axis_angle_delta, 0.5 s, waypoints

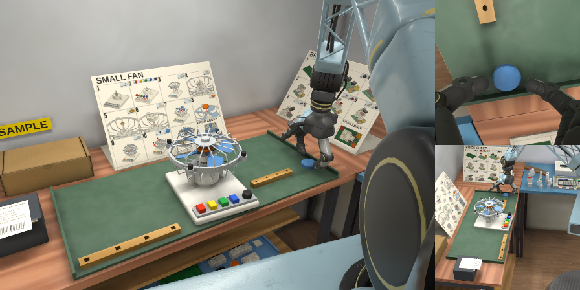R 737 -347 32, 7 0 -100, 100 1 7, 54, tips 0 -40 163, 30 125 156, 0 38 165, -30 125 157. Camera -49 235 566, 84 -29 -46, -32 -95 1

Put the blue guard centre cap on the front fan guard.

position: 0.0 0.0 -1.4; rotation: -0.50 -0.84 -0.20 0.1; gripper: 4.4; thumb: 0.0 0.5 -0.5; index: 0.0 0.0 0.0; middle: 0.0 -0.5 -0.5; ring: 0.0 0.0 0.0
